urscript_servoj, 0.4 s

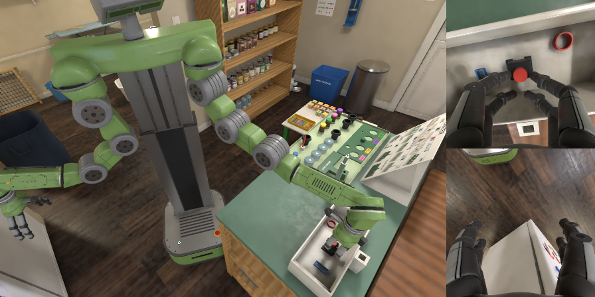R joints 75 -13 62 69 107 163 38, 189 -583 106, 0 0 -100, 100 -10 0, 126, tips 18 -74 147, 18 74 147, -18 74 147, -18 -74 147. L joints 35 42 25 25 144 112 39, 565 532 58, 0 0 -100, -34 94 0, 30, tips 18 22 146, 18 -23 146, -18 -14 144, -18 14 143. Torso joints 668. Base. Camera 787 127 853, -72 11 -69, 22 97 -8
servoj([1.3026, -0.2189, 1.0761, 1.1989, 1.8635, 2.8477, 0.6579]) # right
rq_move(0) # right
set_thumb([0.018, -0.074, 0.147]) # right
set_index([0.018, 0.074, 0.147]) # right
set_middle([-0.018, 0.074, 0.147]) # right
set_ring([-0.018, -0.074, 0.147]) # right
servoj([0.6062, 0.7335, 0.4353, 0.4338, 2.5063, 1.9533, 0.6779]) # left
rq_move(195) # left
set_thumb([0.018, 0.022, 0.146]) # left
set_index([0.018, -0.023, 0.146]) # left
set_middle([-0.018, -0.014, 0.144]) # left
set_ring([-0.018, 0.014, 0.143]) # left
set_torso([0.668])
set_base([0.000, 0.000, 0.0000])

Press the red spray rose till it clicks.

servoj([0.6054, 0.7136, 0.4730, 0.4402, 2.4885, 1.9876, 0.6609]) # left
rq_move(207) # left
set_thumb([0.018, 0.019, 0.146]) # left
set_index([0.018, -0.019, 0.146]) # left
set_middle([-0.018, -0.018, 0.147]) # left
set_ring([-0.018, 0.019, 0.147]) # left
